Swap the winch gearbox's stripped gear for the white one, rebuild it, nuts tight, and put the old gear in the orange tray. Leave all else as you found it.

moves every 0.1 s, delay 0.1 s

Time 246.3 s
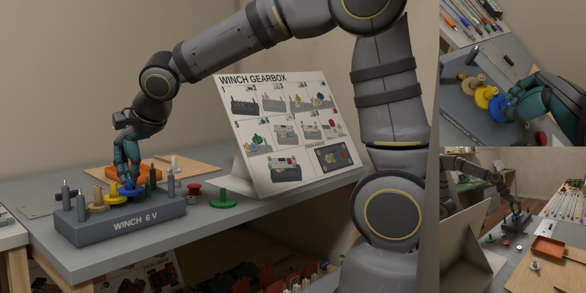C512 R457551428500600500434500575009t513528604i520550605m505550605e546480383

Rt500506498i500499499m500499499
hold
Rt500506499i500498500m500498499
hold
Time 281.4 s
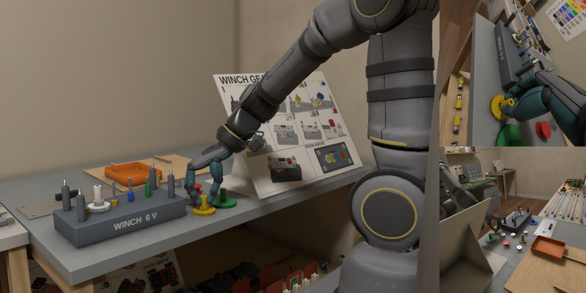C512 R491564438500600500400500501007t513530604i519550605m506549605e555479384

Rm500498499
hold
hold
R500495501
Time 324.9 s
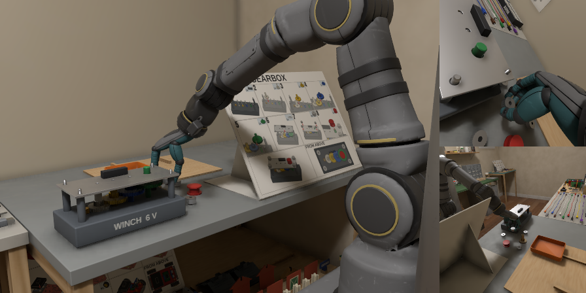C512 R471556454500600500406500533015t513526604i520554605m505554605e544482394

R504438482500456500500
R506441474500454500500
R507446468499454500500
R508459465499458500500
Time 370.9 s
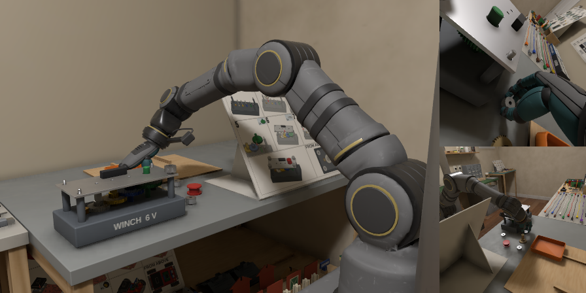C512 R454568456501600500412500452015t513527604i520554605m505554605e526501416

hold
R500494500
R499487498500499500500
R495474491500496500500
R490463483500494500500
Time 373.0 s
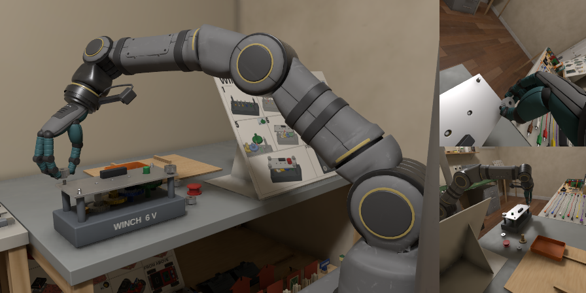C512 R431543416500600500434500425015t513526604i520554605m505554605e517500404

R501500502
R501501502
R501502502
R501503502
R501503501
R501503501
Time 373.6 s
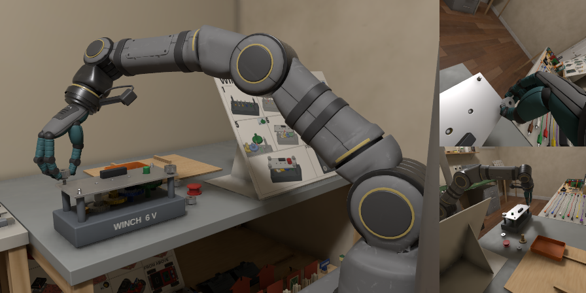C512 R432544417500600500434500425015t513526604i520554605m505554605e517500404

R501503500
R501503500
hold
hold
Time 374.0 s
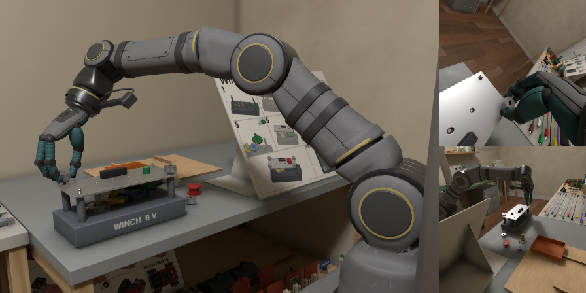C512 R432545417500600500434500425015t513526604i520554605m505554605e517500404

R500500501
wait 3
R500500501500512500500t501515495i498491497m501493497
R501500501500525500500
R501499500500545500500
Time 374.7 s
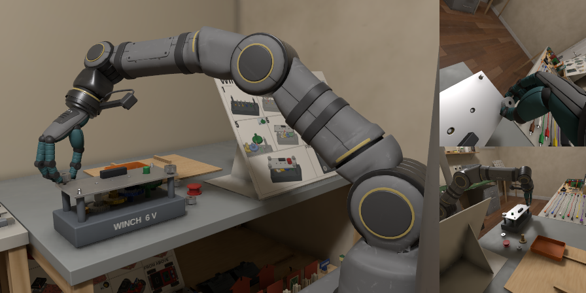C512 R432546417500600500433500426015t513526604i520554605m505554605e517500404

R501500500500559499500t501516495
R501500500500569500500
R501500500500571500500
R501500500501571501500
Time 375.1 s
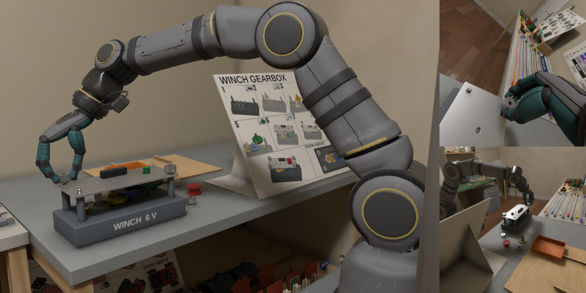C512 R432546416502600500401502483015t512526604i520553605m506554605e528487391

R500500500501570501500
R500500500501571501500
R499499501501573501500
R499499501502575501500t504515495m499492497
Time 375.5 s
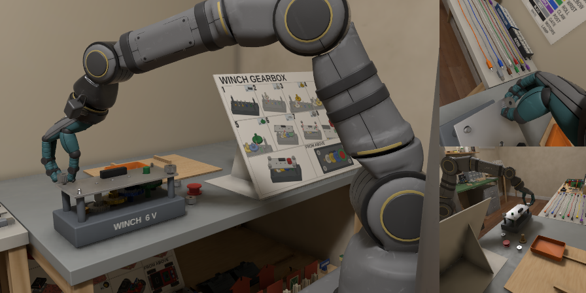C512 R432546416502600499413502549015t511527604i520554605m506554605e529485381

R499499502503576500500
R499499501503569500500
R500499501502556500500t503515495i499493498m500494498
R500499501502522500500t501507498i499497499m500498499
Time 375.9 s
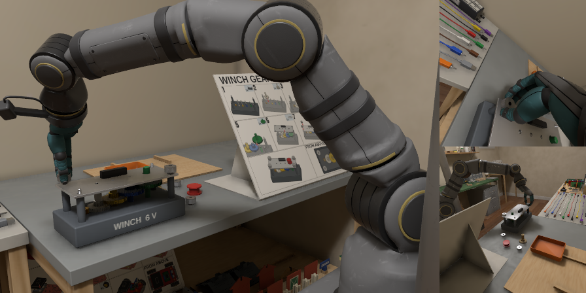C512 R431546416500600499483501599015t512525605i520553605m505553605e513496372

R500499501501482499500t500501500i500501500m500501500e512489498
R500500501500450499500t501500500i500502500m500501500
R501500501500432499500t501499500i500503500m500502500
R502500501500427500500t500499500i500503500m500503500
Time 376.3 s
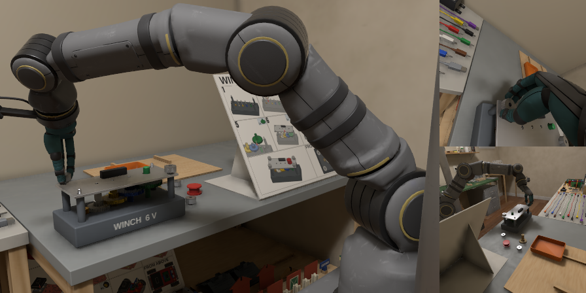C512 R431546416500600499468501595019t512523605i520554605m505554605e520491373

R502500500500427501500t499498499i500504500m500504500
R501499500500429501500t499497499
R500498501500430502500t500497500
R500497502500430502500
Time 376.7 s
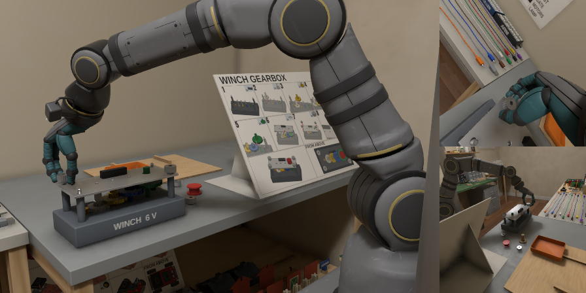C512 R432547416502600499410502544025t512520604i520558605m505558605e529485384

R499496502500428502500
R499497502499425502500t501505500i500497500m500496500
R499497501498423502500t501506500i500496500
R500498502497435502500t501506500m500496500
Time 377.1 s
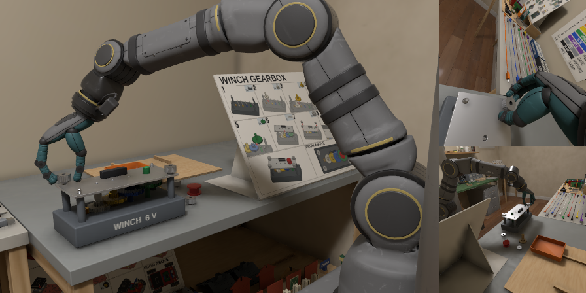C512 R431546416502600502405503468023t512521605i520557605m505557605e524491397

R501498502498468502500t500501500i500496500m500495500
R501499502498505501500t500500499i500496500
R501499500499539501500i500501500m500495500
R501499500500559500500t500506498i500499499m500499499
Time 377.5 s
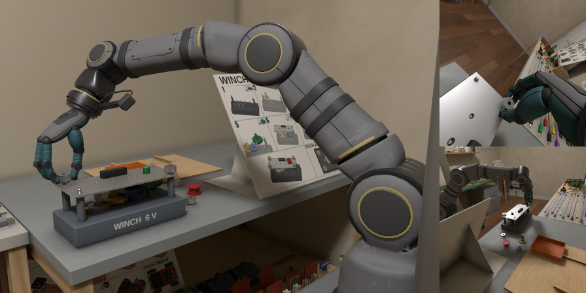C512 R431546416501600500420501440018t513522605i520554605m505552605e522494400

R502499501500569500500t501513497i499496499m500497498
R502499501500572500500t502519495i499493498m500494497
R501499500500571501500i499493498
R500499500501570501500t503515496i499492498m499492497
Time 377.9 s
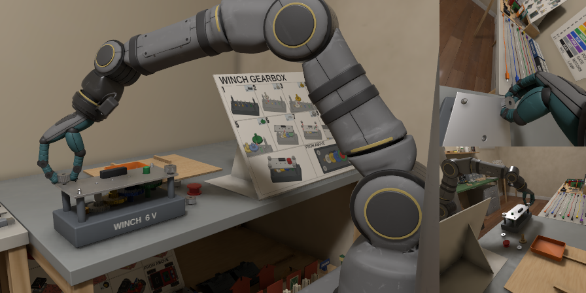C512 R432546417502600500400502499015t512526604i520554605m506553605e528487390

R499498500501571502500e486504458
R499498500502574501500
R499498501503576501500
R499498501503575500500
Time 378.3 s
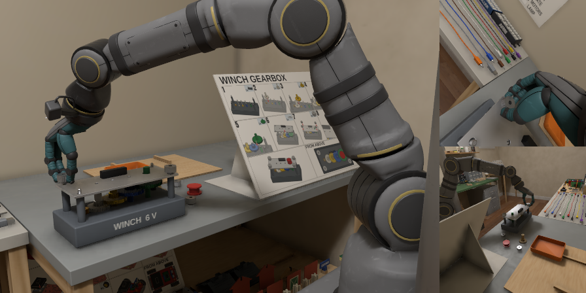C512 R432546417501600498428503569014t512526604i520554605m505552605e526487378

R499498500503565500500
R499498500503548500500t503512496i499495498m500496498
R499498501502510500500t502505499i500499500m500499500
R499498501501472500500t501500500i500501500m500501500
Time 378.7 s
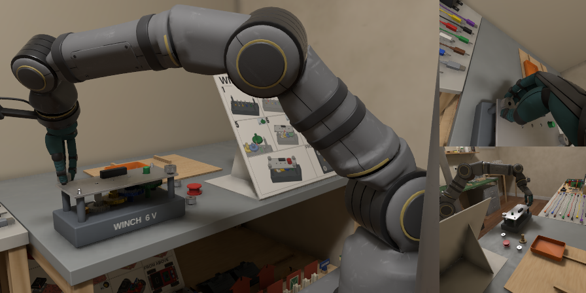C512 R432546416500600499493501600015t511525604i520553605m505551605e512497371

R500499501500443500500t501499500i500502500m500501500
R500500500500430500500t501499500i500503500m500502500
R501500500500427500500t500499499i500504500m500502499
R501499500500428501500t500497499i500505500m500505499
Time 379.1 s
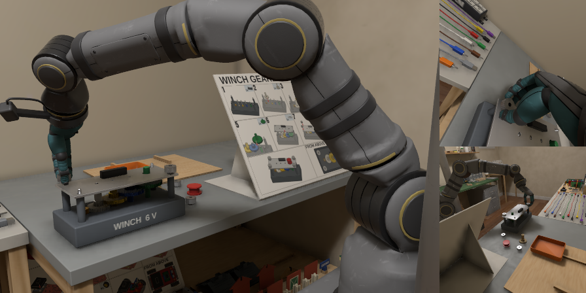C512 R431546417501600499444502583020t512522605i520555605m505553605e524488376

R501498501500430501500t501497500i500503500m500505500
R501497501500430502500t501498500m501504501
R500497502500429502500
R499497501499427502500t501501500
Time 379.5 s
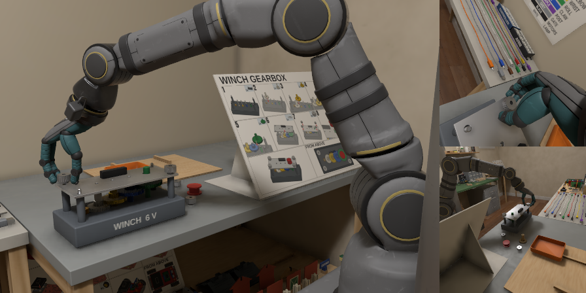C512 R432547416503600500402502521027t512519604i520559605m505558605e529486388

R498497501498425502500t500505500i500496500m500495500
R499497501498423502500
R500498502498437502500t500504500i500496500m500495500
R502499502498460502500t500499500i500496500m500495500
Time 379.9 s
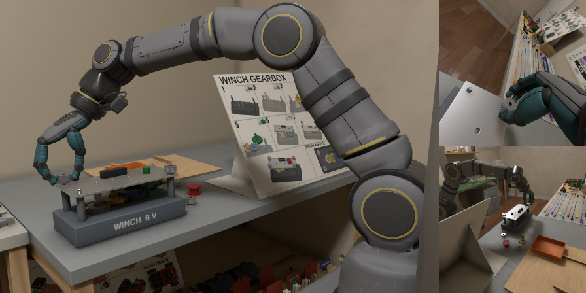C512 R431546416502600502418502443020t513522604i520555605m505554605e520496402

R502500502498481501500i500496500m500495500
Rt500501500i499500500m500499500
Rt501507498i499498499m500497498
Rt501514497i499495498m500494497
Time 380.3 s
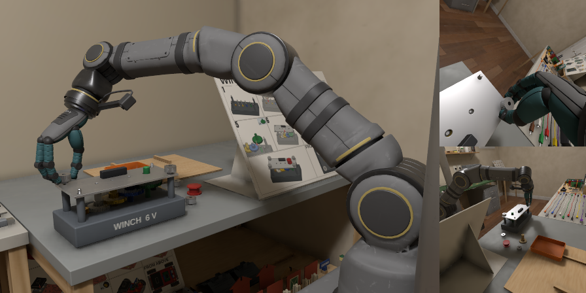C512 R431546416500600500434500425019t513522604i520554605m505552606e517500404

R501499501500502500500t501516495i499492497m500492496
R501499501500513500500t501514496
R501499500500527500500t501514496i499492498
R501499500500545500500t501512497i499493499
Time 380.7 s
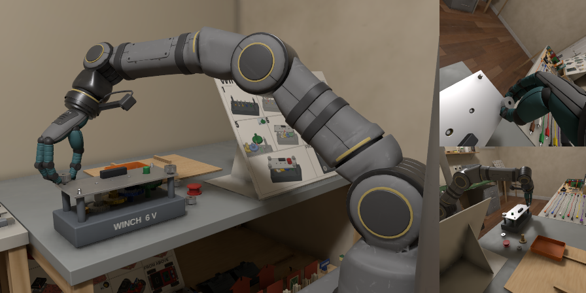C512 R431546417500600500432500427015t513525604i520553605m506552605e517500404

R501499500500560500500t501510497i499495499m499494498
R502499500500569500500t502512496i499494498
R502499501500572500500t503515495i498493497m499493497
R501499500500571501500i498493498m500492497
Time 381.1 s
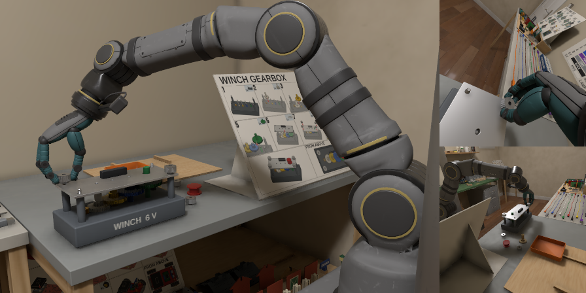C512 R431546417502600500401502485015t512525604i520553605m505552605e528487391

R501499500500570501500t503514496
R500499500501571501500e488502458
R500499500502573501500
R499499500502576501500
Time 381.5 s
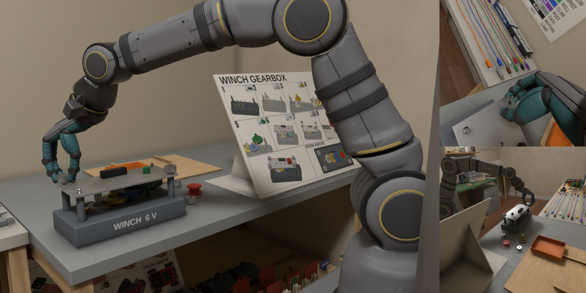C512 R432546417502600498413503550015t513525604i520554605m505552605e528485382

R499498501503576501500
R499498500503568500500
R499499500503554500500t502513496i499494498m499494498
R500499500502518500500t501506498i500498499m500498499
